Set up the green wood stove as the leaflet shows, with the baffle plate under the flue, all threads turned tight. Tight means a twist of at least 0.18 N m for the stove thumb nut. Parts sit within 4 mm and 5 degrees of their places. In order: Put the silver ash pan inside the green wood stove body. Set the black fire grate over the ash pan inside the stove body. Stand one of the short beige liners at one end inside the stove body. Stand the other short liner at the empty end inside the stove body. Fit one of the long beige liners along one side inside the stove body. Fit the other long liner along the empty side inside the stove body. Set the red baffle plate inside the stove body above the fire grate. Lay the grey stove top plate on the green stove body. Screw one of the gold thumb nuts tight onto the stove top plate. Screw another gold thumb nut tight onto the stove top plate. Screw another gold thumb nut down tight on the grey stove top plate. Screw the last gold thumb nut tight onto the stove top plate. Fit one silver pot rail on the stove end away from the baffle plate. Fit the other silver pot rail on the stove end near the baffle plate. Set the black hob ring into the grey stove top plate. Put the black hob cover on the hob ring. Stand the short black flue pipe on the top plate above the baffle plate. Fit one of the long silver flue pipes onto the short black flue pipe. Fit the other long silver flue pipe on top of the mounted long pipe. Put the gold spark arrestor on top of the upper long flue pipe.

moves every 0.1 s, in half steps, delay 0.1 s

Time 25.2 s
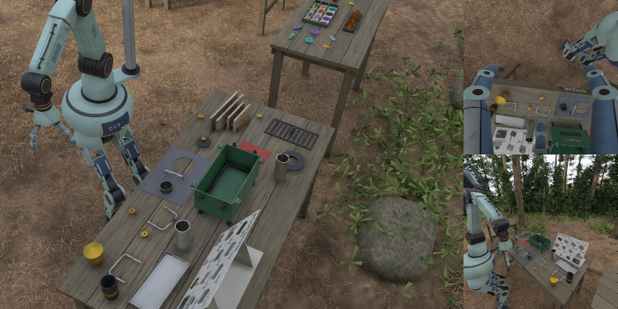C546 R345803561500600500573500568142t500418647i571541647m429541647e367703636

hold
B504499504
B513496514
B527491528
B540487540
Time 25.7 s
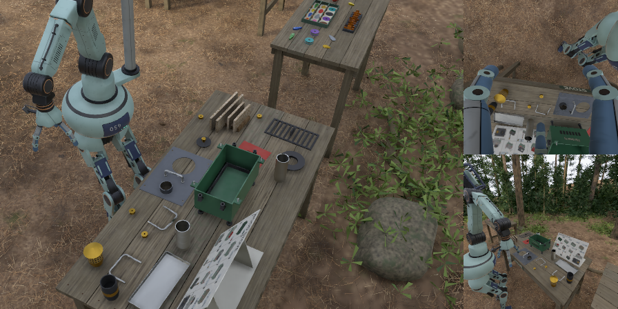C546 R349803558500600499571500570142t500418647i571541647m429541647e368703634

B549485550
B555484557
B558483560
B559483560
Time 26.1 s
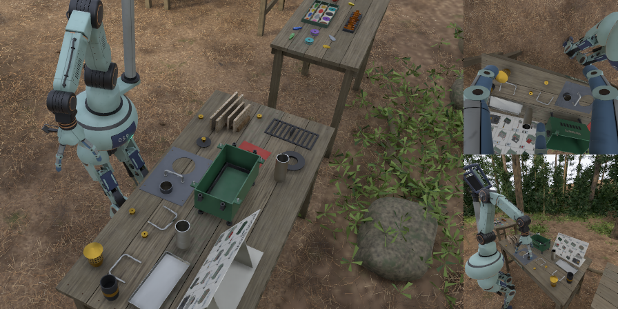C546 R376803535500600500559500581142t500418647i571541647m429541647e382703616

B556484557
B549486550
B538489539
B526492527
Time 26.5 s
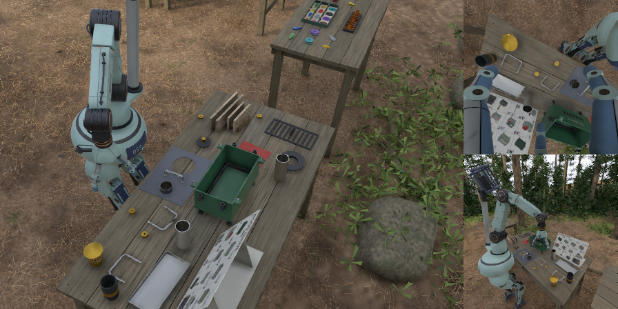C546 R409803517500600500545500589142t500418647i571541647m429541647e402703597

B512496513
hold
hold
hold
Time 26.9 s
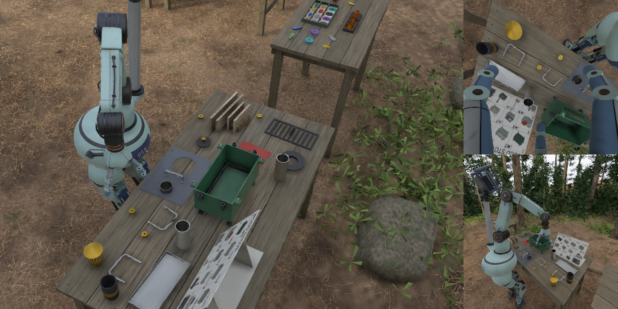C546 R416803514500600500542500591142t500418647i571541647m429541647e409703592

hold
hold
hold
hold
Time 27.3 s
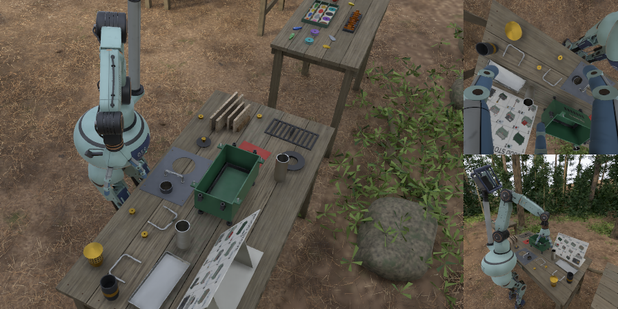C546 R416803514500600500542500591142t500418647i571541647m429541647e409703592

R500502500
R500512500e500512500
R498526502e502530502
R495540503e502546502
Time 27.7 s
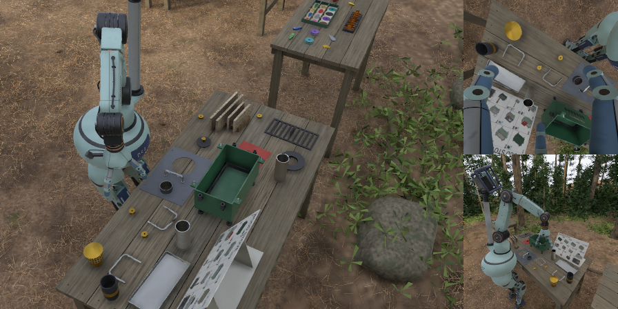C546 R416805514500600500542500591142t500418647i571541647m429541647e409703592

R496548501500500500500e502550500
R500548498e502548498
R504544499e502546500
R502540498e502544502
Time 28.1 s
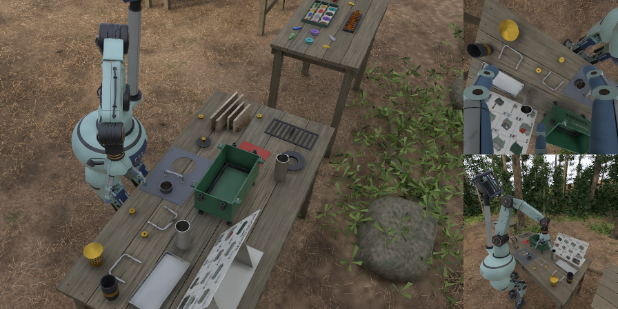C546 R416816514500600500542500591142t500418647i571541647m429541647e409716592

R500540500e502544502
R500540500e502542502
R502540500e502542500
R502540498e502540500
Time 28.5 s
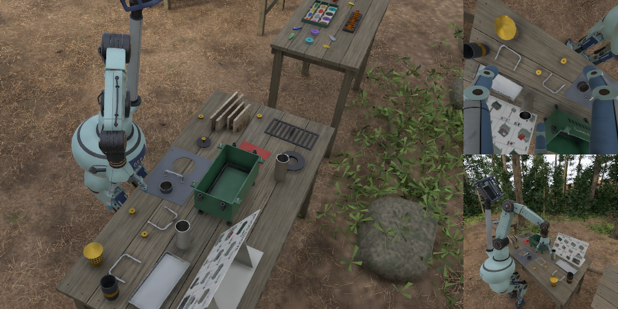C546 R416824514500600500542500591142t500418647i571541647m429541647e410723592

R500540498e502540500
R500538500e504540503
R500524500e503534507
hold
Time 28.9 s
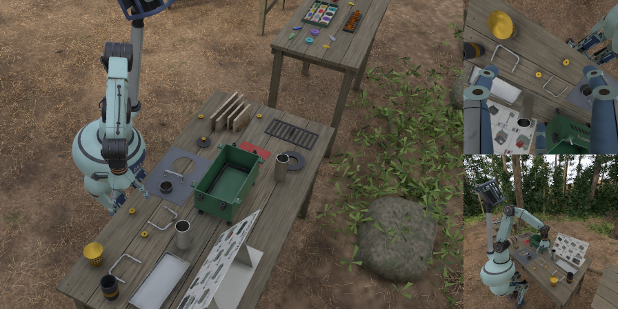C546 R416832514500600500542500591142t500418647i571541647m429541647e410732593

R500502500
hold
hold
hold
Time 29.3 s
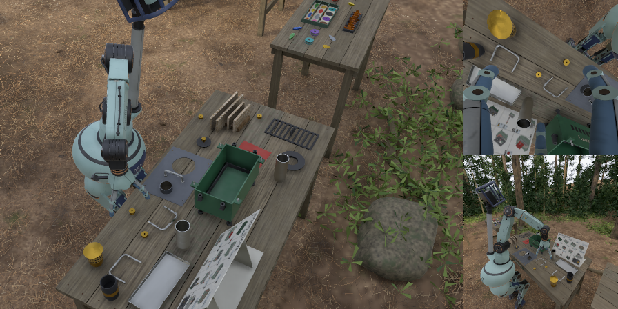C546 R416833514500600500542500591142t500418647i571541647m429541647e410734593

R511510486500514500500t500505500i495497500m505497500
R522518469500528500500t500512500i490494500m510494500
R533528449500544500500i490494500m510494500
R542536436500556500500t500510499i492496499m508496499
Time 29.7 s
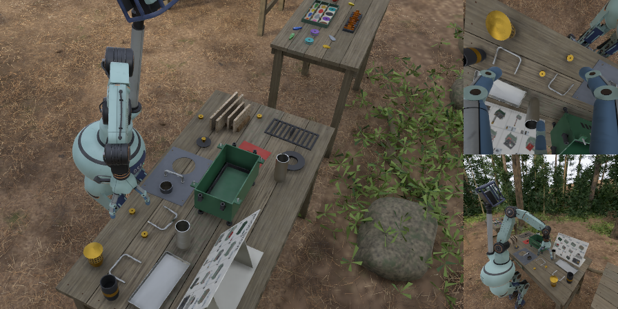C546 R419835510500600500555500584131t500426647i564537647m436537647e411735590

R545538431498560500500t500504502i492495502m508495502
R547538431498562500500t500498500i498499500m502499500
R547540429498564498500t500499500
R547540429498562498500t500501499
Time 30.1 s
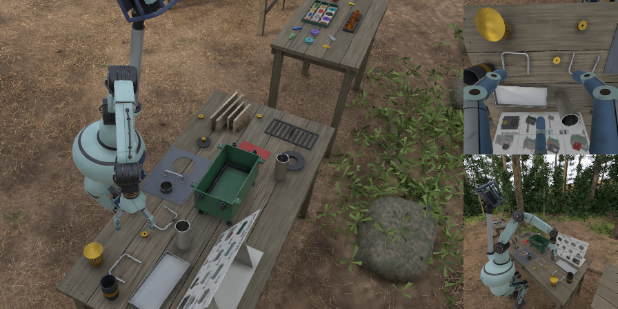C546 R430844493500600500589500546118t500430647i557533647m443533647e416747571

R545538429498562500500t500506500i493496500m507496500
R545538431498562500500t500519501i476486500m524486500
R547540429498564500500t500501500i501501500m499501500
R547540431498562498500t500496499
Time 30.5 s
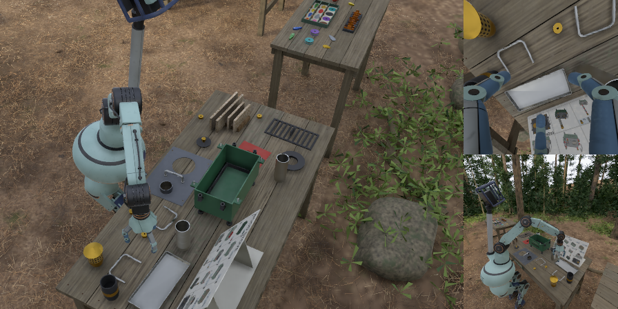C546 R439852480500600500600500507093t500442648i545526648m455526648e420756560

R547542431498564498500i514508499m486508499
R544544433498562500500
R542556436500552500500
R536566445498538498500
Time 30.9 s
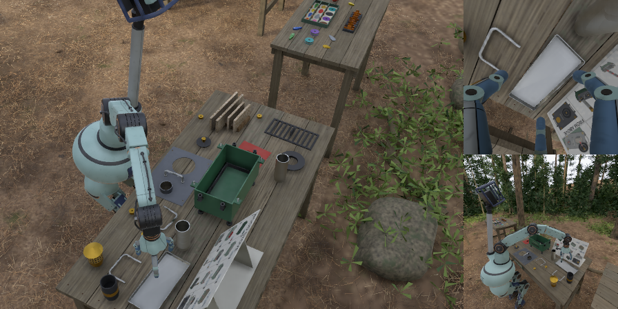C546 R449861465500600500592501462116t500433647i557533647m443533647e424775547

R521562463498520498500
R509548483498506500500
R503530496
R500516500
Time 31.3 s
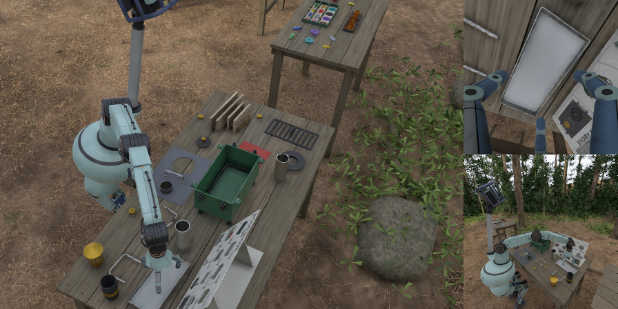C546 R453873459500600500586500450117t500433647i557533647m443533647e426793540

hold
R500502500
hold
hold
Rt500512500
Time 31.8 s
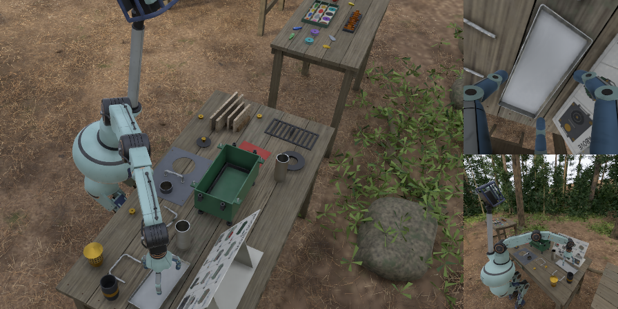C546 R453874459500600500587500450117t500433647i557533647m442533647e426793540

Rt500521501
Rt500520500
hold
Rt500505499
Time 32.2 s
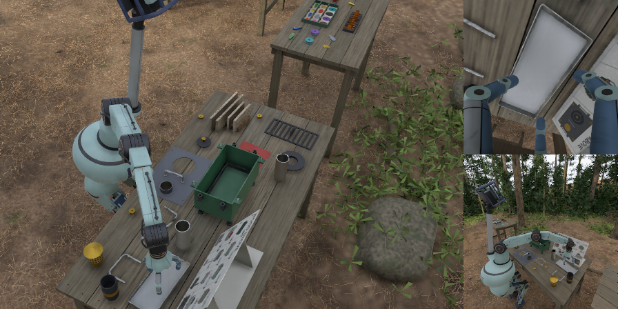C546 R453874459500600500587500450103t500454647i557533647m442533647e426793540

hold
Rt500501500
Rt500499500
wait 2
R500516500
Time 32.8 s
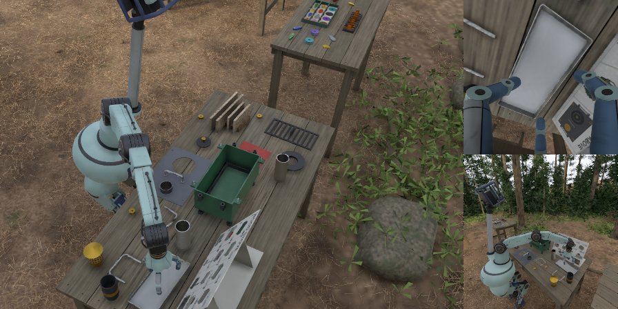C546 R453874459500600500587500450103t500455646i557533647m442533647e426793540

R502532500500498500500
R502546502
R502548502
R500544500
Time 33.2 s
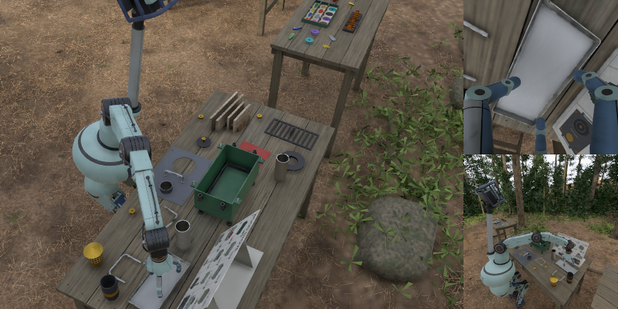C546 R453882459500600500587500451103t500455646i558533647m442533647e427795539

R500534500
R500524500
R500516500
hold
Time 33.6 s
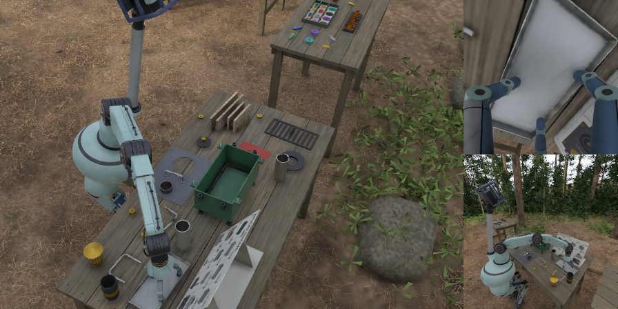C546 R453888459500600500587500451103t500455646i558533647m442533647e427800538

hold
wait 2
Rt500486500
Rt500481500
Rt500483500
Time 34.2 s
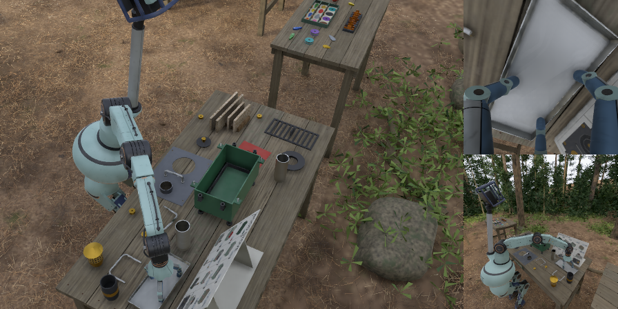C546 R453889459500600500587500451107t500448647i558533647m442533647e427800538

Rt500488500
Rt500489499
Rt500487498i501502499m499502499
Rt500485498i502505499m499504499
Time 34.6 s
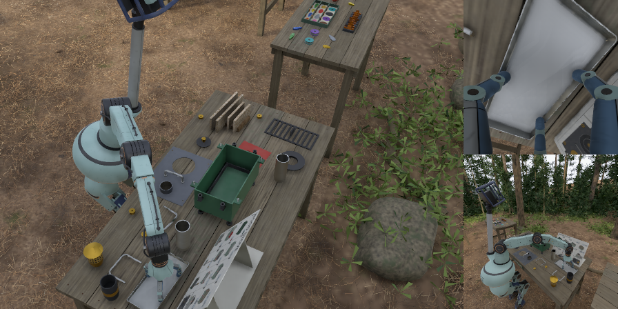C546 R453889459500600500587500451113t500437647i557531647m442531647e427800538

Rt500484496i503508498m498507498
Rt500483496i504512498m497510498
Rt500481495i504516497m497514498
Rt500481495i505519496m496517497
hold
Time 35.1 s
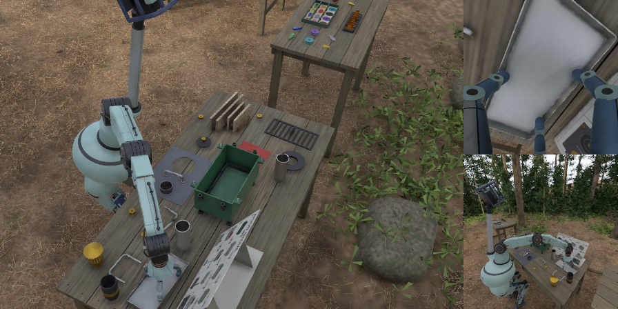C546 R453889459500600500587500451113t500436647i557530647m442531647e427800538

R500500500
R500494500t500488499i502503500m499503500
R500486500t500488499i502503500m499503500
R500474500t500487498i503504500m499504500
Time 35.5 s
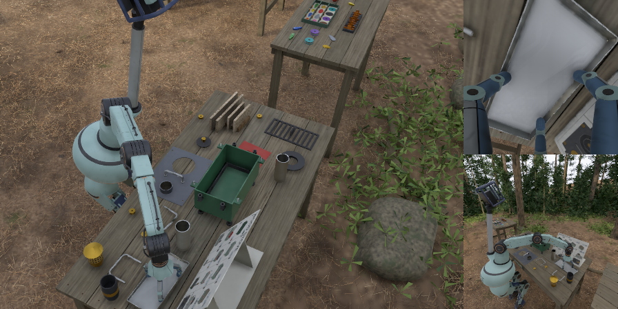C546 R453888459500600500587500451113t500438647i557532647m442532647e427800538

R500468500t500485497i504508500m498507500
R500462500t500483496i504511499m497509499
R500458500t500482495i504513497m496511498
R500466500
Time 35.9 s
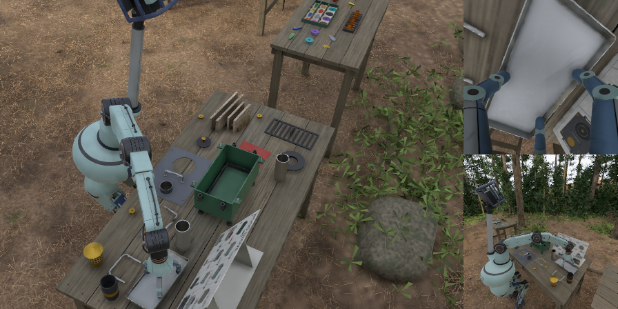C546 R453881459500600500587500451113t500437647i558531648m442531648e427796539

R500482500
hold
R500496500
Rt500489500i501503499m500503499
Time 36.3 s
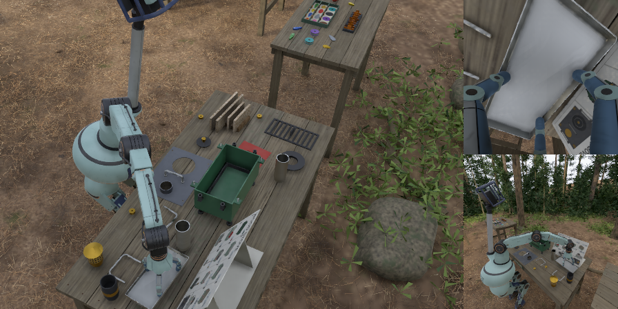C546 R453878459500600500587500451113t500437646i557532647m442532647e427794539

Rt500490500i502504499m499504498
R500494500t500491499i503506498m499506497
R500474502t500487498i503510498m498509497
R502448502500498500500t500483496i504513497m497512497
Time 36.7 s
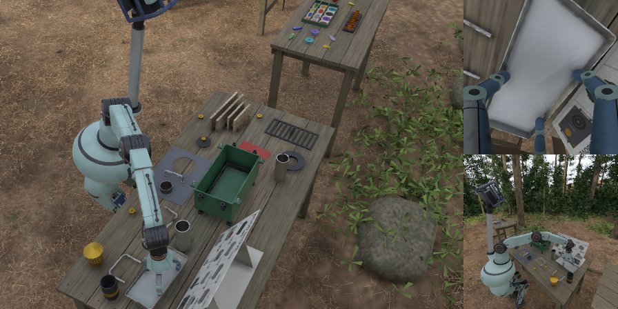C546 R453875459500600500587500451113t500437648i558531647m443532646e426793540

R501418506t500480495i504515498m496513499
R503396509500498500500
R504386513500498500500
R505386519t500488498i501502499m499502500
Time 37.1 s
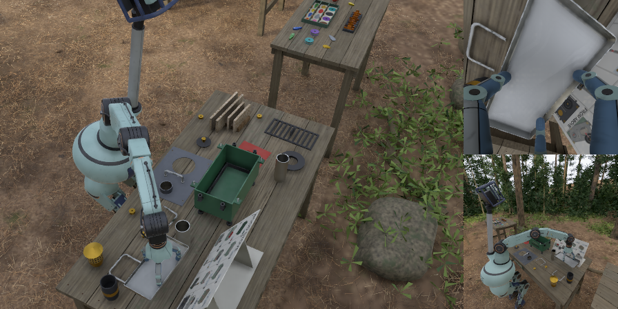C546 R454858461500600500588499452113t500438648i557532647m442532647e426786542

R505390529502498500500t500483497i502503499
R509394540502496500500t500480495m498504500
R515402555t500478493i504507498m498507499
R520414571500498500500t500476492i504512498m497512499
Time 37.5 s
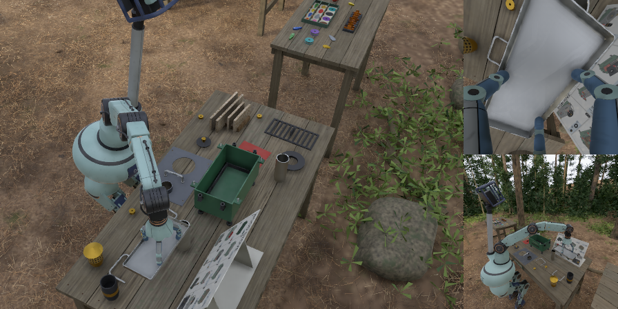C546 R456832469501600500589499454113t500434647i558528647m443529647e425770551

R523436589500498502500i505517497m496517497
R527458602500496502500
R530484609
R529504611
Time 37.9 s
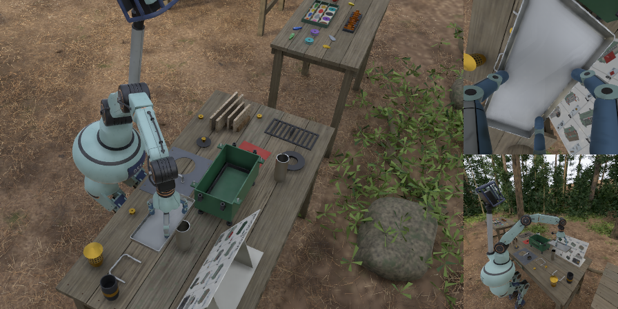C546 R461823490500600499590499456113t500435646i558529647m443530647e426751570

R528518610502498500500
R528522608
R530522609502496500500
R528522606
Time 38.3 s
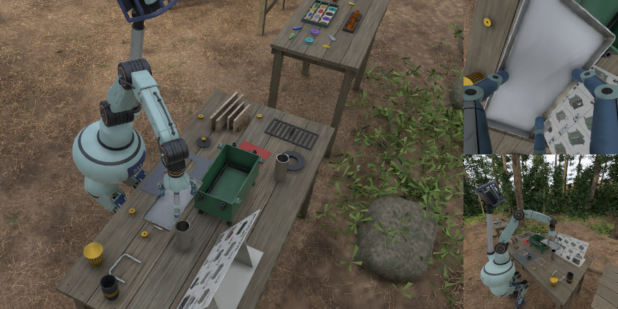C546 R467827511500600499590499457113t500435646i558529647m443530647e425743583

R523518589
R518514570
R514510547
R507504528
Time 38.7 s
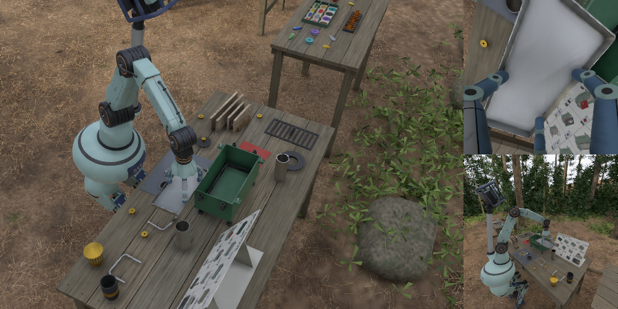C546 R471831529500600499591500458113t500435646i558529647m443530647e423737594

hold
R502500502
R500500500
hold
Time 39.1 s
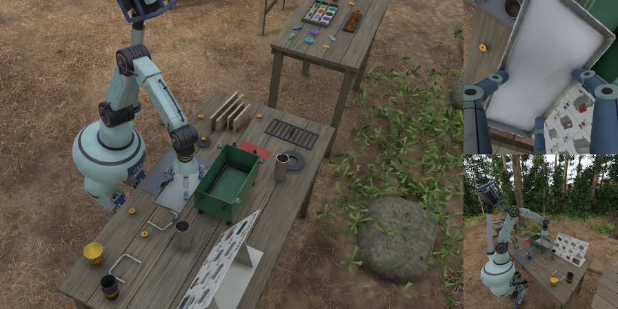C546 R472832531500600499591500458113t500435646i558529647m443530647e423737596

hold
R500498500
B500501500
B500505500
B501510500
B503516500
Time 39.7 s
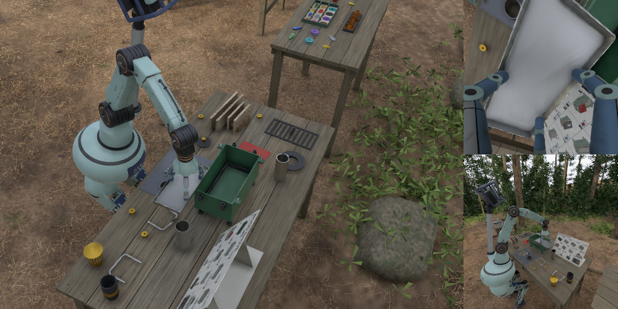C546 R472832532500600500591500458113t500435646i558529647m443530647e423737596

B504520500
B505525500
B505529499
B505532499
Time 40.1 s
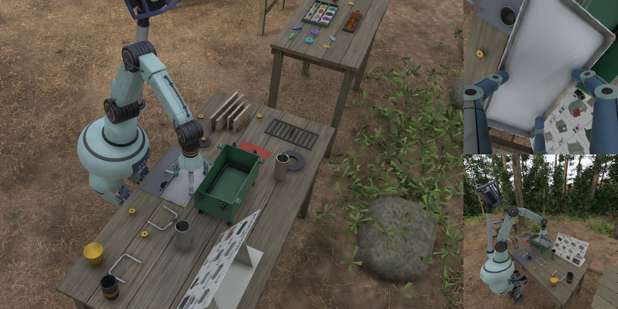C546 R478832540500600500591500458113t500435646i558529647m443530647e430737606

B505534500
B506536500
B507536500
B507536500
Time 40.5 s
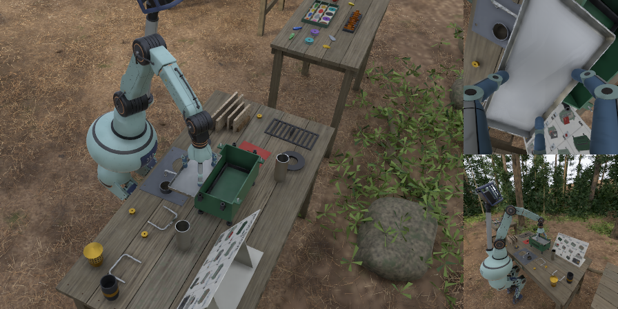C546 R485832551500600500591500457113t500435646i558529647m443530647e436737615

B506535500
B505535499
B505532499
B505529500
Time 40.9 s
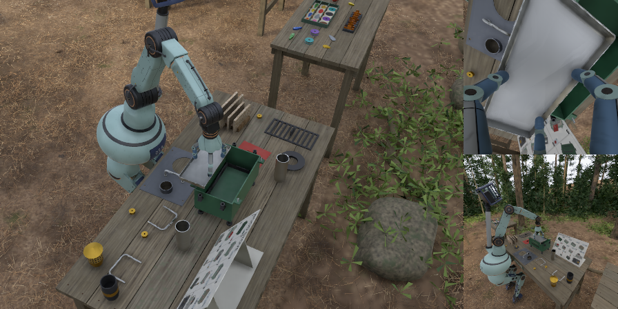C546 R495832566500600499590500457113t500435646i558529647m443530647e447737631

B505526500
B504522500
B503517500
B502511500
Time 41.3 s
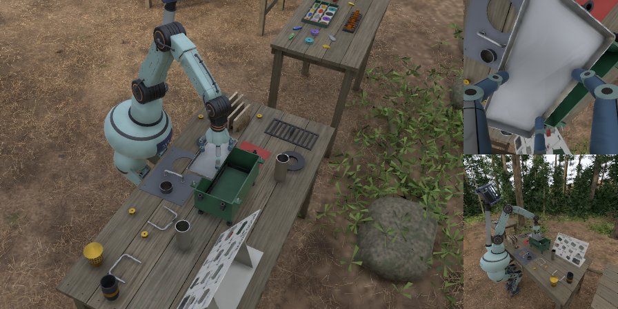C546 R501832574500600499590500457113t500435646i558529647m443530647e452737638

B501506500
hold
hold
hold
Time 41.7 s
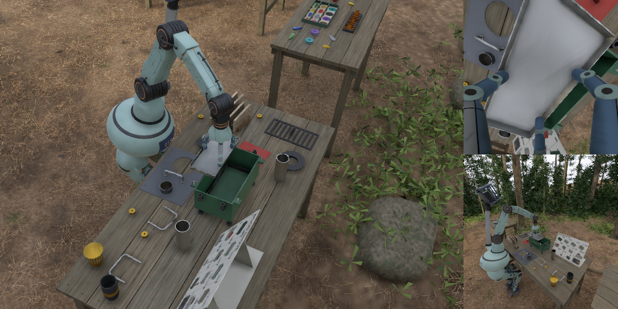C546 R503832576500600500590500457113t500435646i558529647m443530647e454737641

hold
hold
R519506487
R539514472
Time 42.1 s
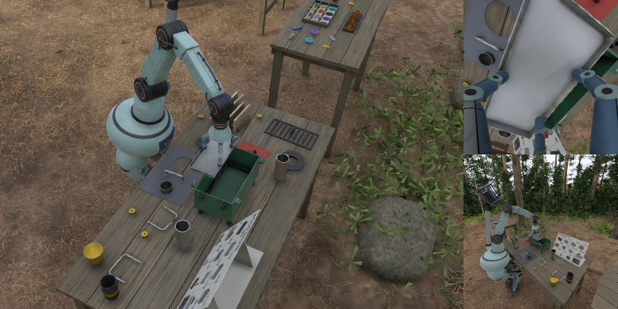C546 R503832576500600500590500457113t500435646i558529647m443530647e454737640

R558522459
R562528456
R549544464
R532558477
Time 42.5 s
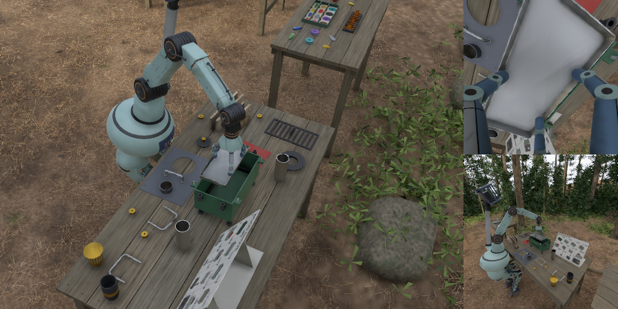C546 R516839567500600500590500457113t500435646i558529647m443530647e464746629

R514562490
R504560499
R500546500
R498526500
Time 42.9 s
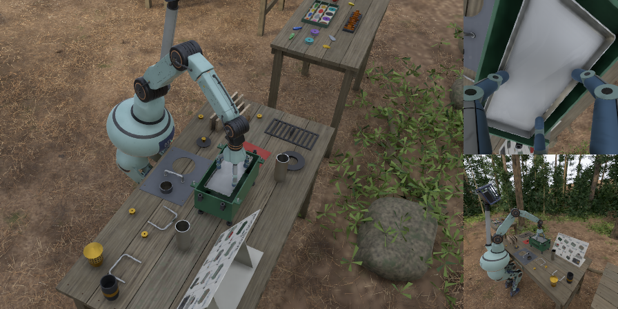C546 R518851566500600500590500457113t500435646i558529647m443530647e468750626

R498512500
hold
hold
hold
R500514502
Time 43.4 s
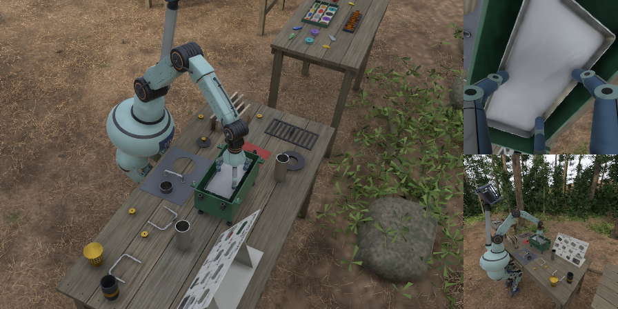C546 R518854565500600500590500457113t500435646i558529647m443530647e468751625

R498532500498498500500
R498550500
R500558500
R500552500
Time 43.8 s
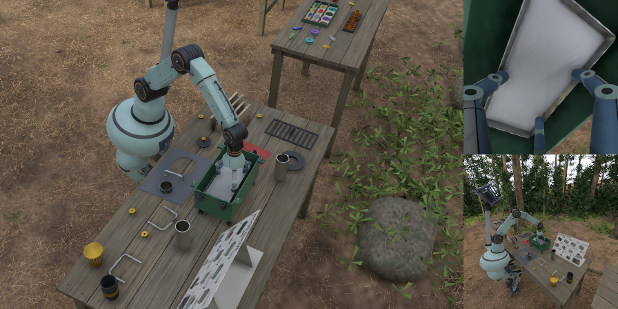C546 R518860565500600499591499458113t500435646i558529647m443530647e470753623

R500542500
R500536500
R500534500
R502524500
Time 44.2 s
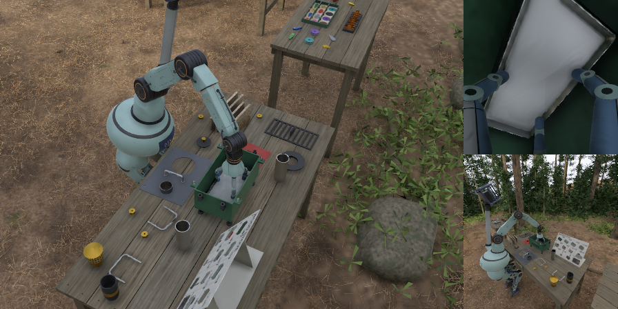C546 R518871565500600499591499458113t500435646i558529647m443530647e473757620

R500516500
R500508500
hold
Rt500492501i501508500m498507499
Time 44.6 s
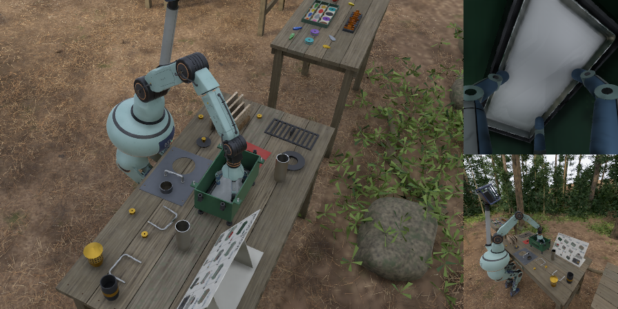C546 R518875565501600499591499458113t500435646i558529647m443530647e474759619

Rt500494501i501511499m497510498
Rt500501500i494500499m505500499
R500500500t500509498i490497499m510496499
Ri490495500m511495500
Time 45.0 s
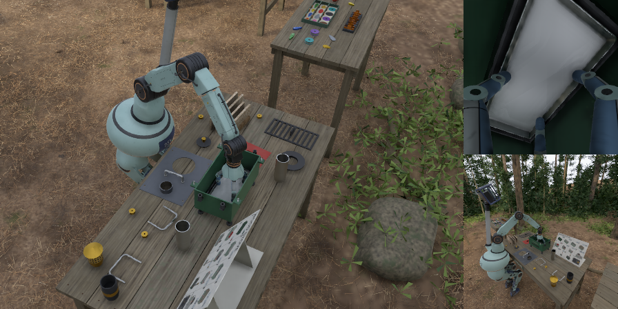C546 R518875565500600499591499458111t500438648i555531647m444531647e474759619

R500500500t500509499i489494500m511494500
Rt500506500i489494500m511494500
Rt500505500i490494500m511494500
Rt500505500i490494500m511494500
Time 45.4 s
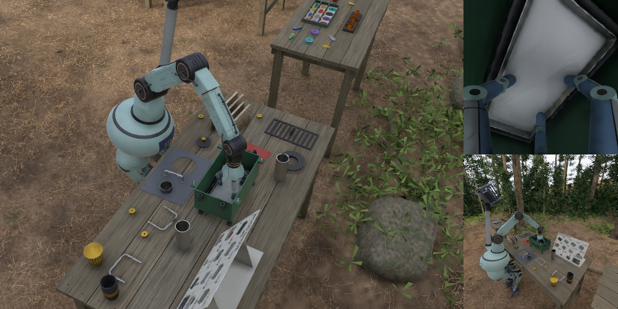C546 R518875565500600499591499458084t500448646i542524646m458524646e474759619

Rt500506500i490494500m510494500
Rt500511500i490494500m510494500
Rt500512500i490494500m510494500
Rt500512500i491495500m509495500
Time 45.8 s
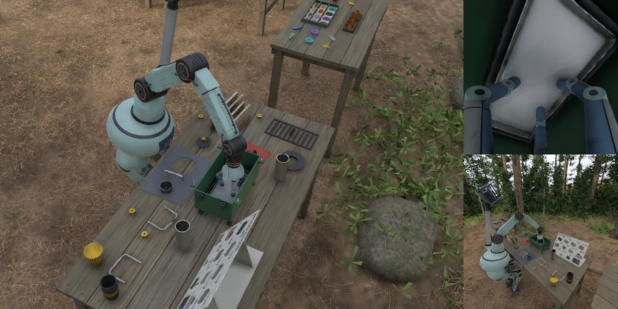C546 R518875565500600499591499458060t500457646i531518647m469518647e474759619

Rt500511500i496498500m504498500
Rt500505500
Rt500511497i484491494m516491494
Rt500504500i498499500m502499500
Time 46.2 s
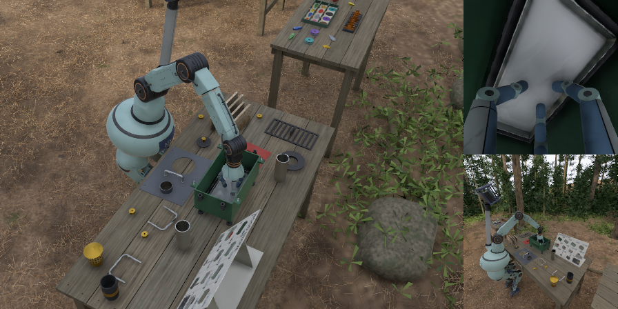C546 R518875565500600499591499458040t500469646i523514646m477513646e474759619

Rt500503501
Rt500506499i495497498m505497498
Rt500500501i503502501m496502501
hold
